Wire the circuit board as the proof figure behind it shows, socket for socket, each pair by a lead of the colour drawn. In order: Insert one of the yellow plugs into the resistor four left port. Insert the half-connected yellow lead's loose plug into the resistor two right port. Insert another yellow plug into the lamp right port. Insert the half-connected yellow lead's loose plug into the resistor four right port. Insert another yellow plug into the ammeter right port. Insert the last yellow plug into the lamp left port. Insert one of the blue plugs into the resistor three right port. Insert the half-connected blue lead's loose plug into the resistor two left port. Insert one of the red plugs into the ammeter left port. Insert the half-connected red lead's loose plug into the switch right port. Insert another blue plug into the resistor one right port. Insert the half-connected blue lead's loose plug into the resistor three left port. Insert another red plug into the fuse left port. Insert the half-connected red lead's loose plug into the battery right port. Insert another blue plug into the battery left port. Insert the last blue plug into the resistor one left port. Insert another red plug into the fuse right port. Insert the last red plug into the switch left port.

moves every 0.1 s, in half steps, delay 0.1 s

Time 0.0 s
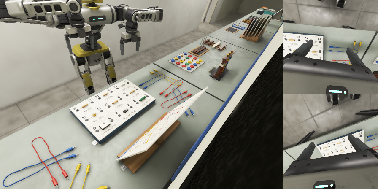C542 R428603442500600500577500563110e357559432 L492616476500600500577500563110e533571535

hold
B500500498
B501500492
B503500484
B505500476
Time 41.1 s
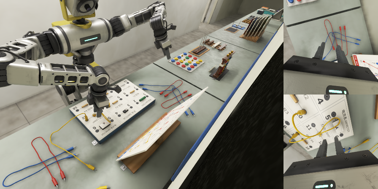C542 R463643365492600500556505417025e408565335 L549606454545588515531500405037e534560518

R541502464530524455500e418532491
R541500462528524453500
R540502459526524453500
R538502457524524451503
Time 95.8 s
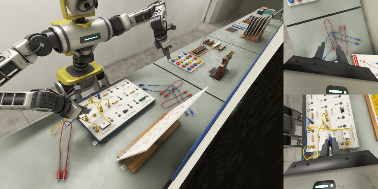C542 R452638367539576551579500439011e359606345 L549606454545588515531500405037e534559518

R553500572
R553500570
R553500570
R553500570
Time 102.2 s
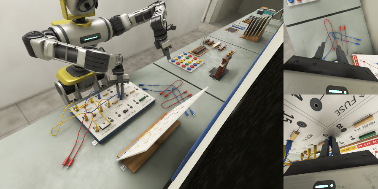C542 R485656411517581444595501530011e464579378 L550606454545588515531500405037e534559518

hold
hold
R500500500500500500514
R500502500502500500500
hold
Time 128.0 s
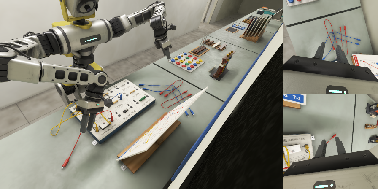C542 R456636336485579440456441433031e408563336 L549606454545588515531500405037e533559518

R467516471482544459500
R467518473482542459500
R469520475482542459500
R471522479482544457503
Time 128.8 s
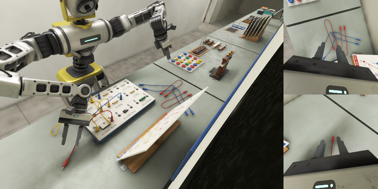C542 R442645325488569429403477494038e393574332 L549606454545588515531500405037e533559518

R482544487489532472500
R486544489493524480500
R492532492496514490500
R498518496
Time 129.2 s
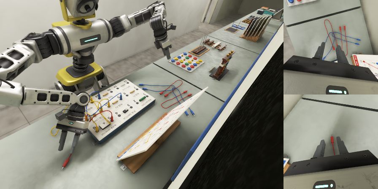C542 R439654322485567427402499519038e392581331 L549606454545588515531500405037e533559518

hold
R500502500500500500500
hold
hold
R498516494500500500489
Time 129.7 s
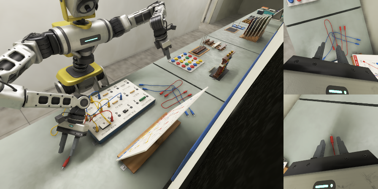C542 R438656322484566427402500521038e393583331 L549606454545588515531500405037e533559518

R498532488502500500483
R497544482
R497546480e496532502
R497534484
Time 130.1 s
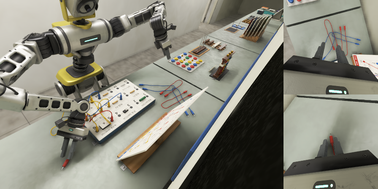C542 R438662319484567427402500521021e393585331 L549606454545588515531500405037e533559518

R496518490
hold
R500502498
hold
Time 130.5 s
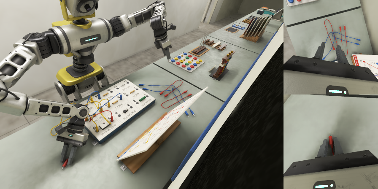C542 R437667317484567427402500521021e392589332 L549606454545588515531500405037e533559518

R500502498500502500479
hold
hold
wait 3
R502478502502498500500
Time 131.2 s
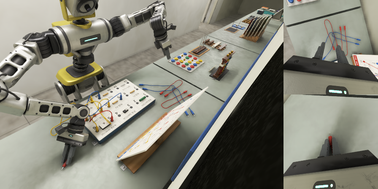C542 R437667317483567427402500522011e393589332 L549606454545588515531500405037e533559518

R506450506506498498500
R519422517518496497500
R533410529532494495500
R546416542544490496500e480452505
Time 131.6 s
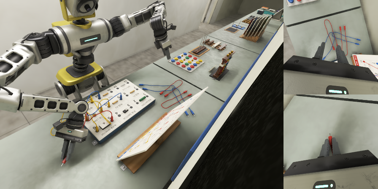C542 R439657319486571431402500520011e388584332 L549606454545588515531500405037e533559518

R552432552550486496500e490456504
R556446558552486496500
R556456562552486498500
R556466566552484498500
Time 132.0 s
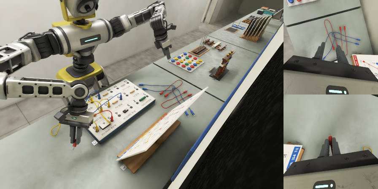C542 R450642329493591459401498511011e386575332 L549606454545588515531500405037e533559518

R557472570554482498500
R555476572554482500500
R555478574552484502500
R555482576552484502500e556506500
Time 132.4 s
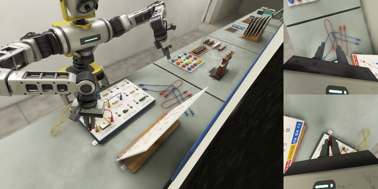C542 R462635343496600496400496497011e393574332 L549606454545588515531500405037e533559518

R555486578552482504500e562512502
R557490580552482504500e572518507
R557496582552482506500
R557506584552484508500
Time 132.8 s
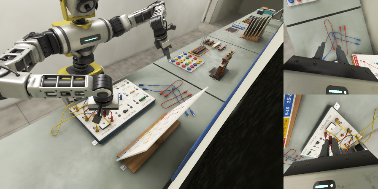C542 R474632360492594533402497483011e407576333 L549606454545588515531500405037e533559518

R553520584548484508500
R542550564536488505500
R525574539522494503500
R509576518510498502500
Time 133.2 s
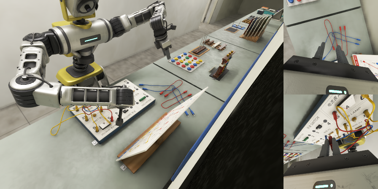C542 R485636377481577561404500471011e423586337 L550606454545588515531500405037e533559518

R502562506
R500540500
R500520498
R500508498
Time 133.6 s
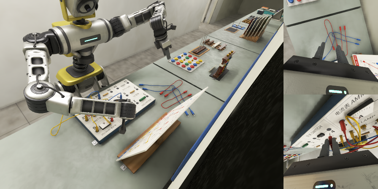C542 R486650379480574564405500470011e427594339 L549606454545588515531500405037e533559518

hold
R500500500
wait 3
R500502498
R500506498
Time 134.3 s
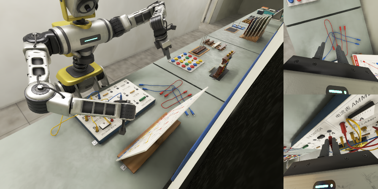C542 R486651379480574564405500470011e427594339 L549606454545588515531500405037e533559518

R500510500
R500510502
R500510500
R500510500
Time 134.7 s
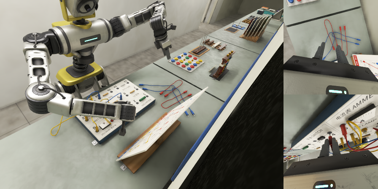C542 R486652379480574564405500470011e427595340 L549606454545588515531500405037e533559518

R500510500
R500512500
R500514500
R500514500
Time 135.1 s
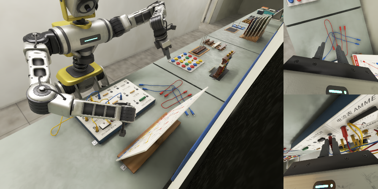C542 R486654379480574564405500470011e427596340 L549606454545588515531500405037e533559518

R500516500
R500518500
R498522500
R498522500
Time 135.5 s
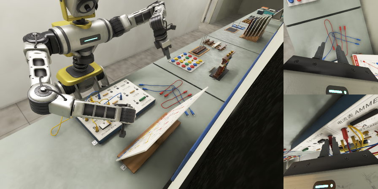C542 R486655379480574564405500470011e428597340 L549606454545588515531500405037e533559518

R500522500
R500524500
hold
hold
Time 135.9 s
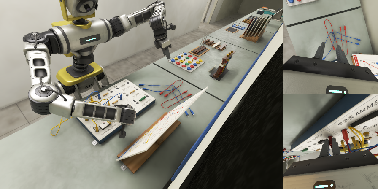C542 R486656379480573565405501470011e428598340 L549606454546588514531500405037e533559518

R498518500
R498510500
hold
R498508500
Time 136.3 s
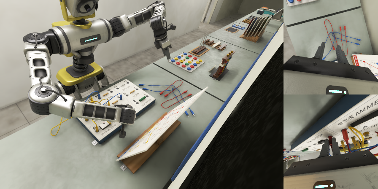C542 R486656379480574565405501470011e427597340 L549606454545588515531500405037e533559518

hold
hold
R500500500500500500500
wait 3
R500500500500500500514
hold
hold
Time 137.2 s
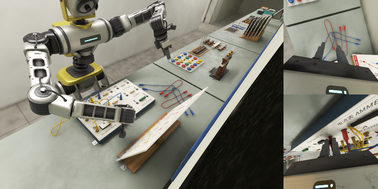C542 R486656379480574565405501470016e427597340 L549606454545588515531500405037e533559518

hold
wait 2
R503484486498500500500 L496510500500488500500
R505460472496500500500 L492520500502474500500
R507428462492502500500 L490530500504458500500
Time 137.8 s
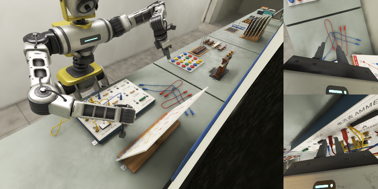C542 R486655378480574564405500470025e427597340 L549607454545588516534500406037e533559517

R502406458486506499500 L488536500504446498500
R478402457472516497500 L486538499504440498500
R452410456458524496503 L484536499504440496500e510490444
R430422455452528496500 L484534499506440496500
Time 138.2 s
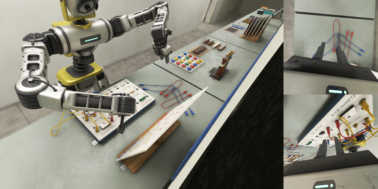C542 R484635368486584553402498478025e417581335 L546615454535587536570502428037e537557504

R416432455454530498503 L484534497506440496500
R408440455458530498500 L486536497506440496500
R404444456460530499503 L486534497508440496500
R401450458464526501500 L484532497508440498500
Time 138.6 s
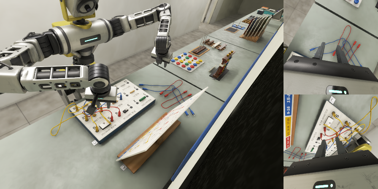C542 R469622360496596527400497498031e399571333 L543621454520584551592502460037e539558496

R405456460468524501504 L484532497510442498500
R421466469476518501500 L484532495510442498500e505516470
R441476478482514501500 L484532493510440500500e505516474
R463486485490508504500 L484532493510440502500e507524480
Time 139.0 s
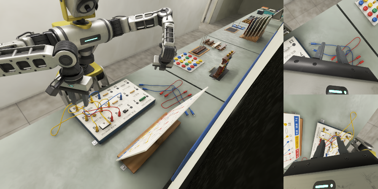C542 R449612352500600504401500517038e379568335 L540628453496580560600502503037e540562488

R482494491496504502500 L484534493512442502500e507526484
R494498498 L484534493512442504500e506528488
L484532491510442504500
R500500500 L484534489510442506500
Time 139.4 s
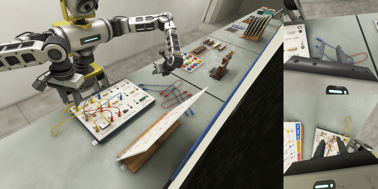C542 R444610350500600499402500521038e375568336 L537635451468574559589502546037e542567484

L484534489512442508500
L484536487510442510500
L484538487510442510500
L484540487508444510500e505546524
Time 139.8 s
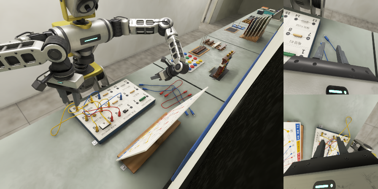C542 R444610350500600500402500521038e375568336 L533643449440567545561501579037e543575486

L484542487508448512500e503550530
L484544491506460510500e499548528
L484542495504472508500
L488530498500484504500
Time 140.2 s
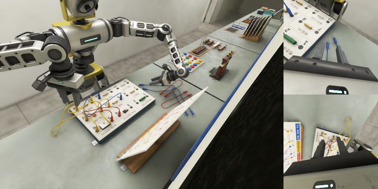C542 R444610350500600500402500521038e375569336 L530652447422559523528500596037e544585491

L494518500
L498506500500498500500
L500502500
L500500500
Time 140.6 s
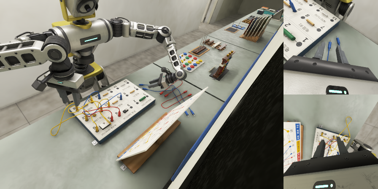C542 R444610350500600500402500521038e375569336 L528656446420557517520500598037e543588492

hold
hold
L492516502500502500490
L482532505500502500484
L476544507
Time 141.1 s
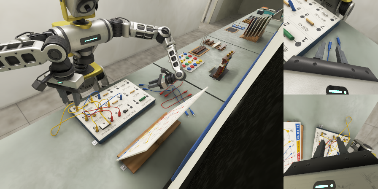C542 R444610350500600500402500521038e375569336 L527658447420557517521500598021e543588492

L474544507e496532512
L480534503e496528510
L490518502e498512504
L496506500498500500500
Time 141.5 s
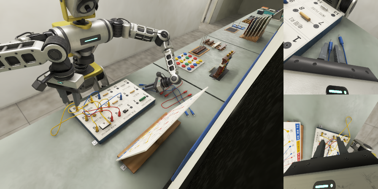C542 R444610350500600500402500521038e375569336 L522666448420557517521500598021e543594493

hold
hold
L500502500500500500479
hold
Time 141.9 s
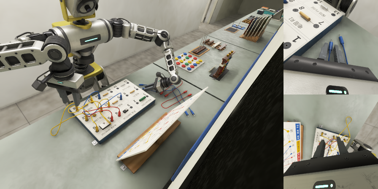C542 R444610350500600500402500521038e375569336 L522666448420557517521500598016e543594493

L498502500
hold
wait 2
L498478500498504496500
L498454498496512492500
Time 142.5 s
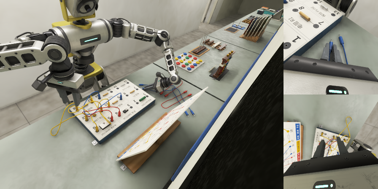C542 R444610350500600500402500521038e375569336 L522666448420557517521500598011e543594493

L494440494493528482500
L492442490487540473500
L491452484481546471500
L489464484479546473500e500456488
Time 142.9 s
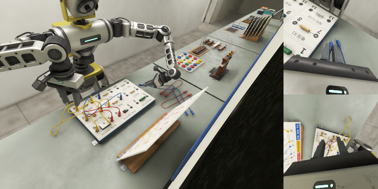C542 R444610350500600500402500521038e375569336 L521655447432568527539502592011e543586495

L489472484479548475500
L489476482477548477500
L489480480475548481500
L489482480473548483500
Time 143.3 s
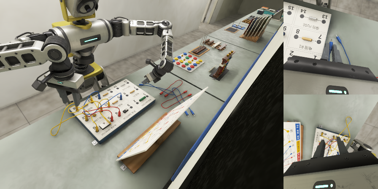C542 R444610350500600500402500521038e375569336 L519649443458584534569505572011e543579492

L487482479471548485500
L485482479470548487500
L485482477468546489500e498482508
L483482475468546491500e498484510
